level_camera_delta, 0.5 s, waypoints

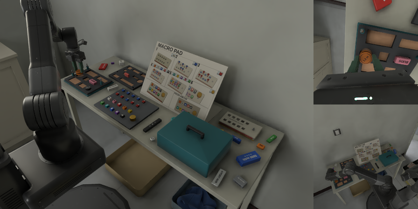R -486 702 1235, 0 100 0, 90 0 -45, 38. Base. Camera 759, -1 62 78, 100 1 0

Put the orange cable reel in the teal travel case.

R501516501500500500491 B500500500
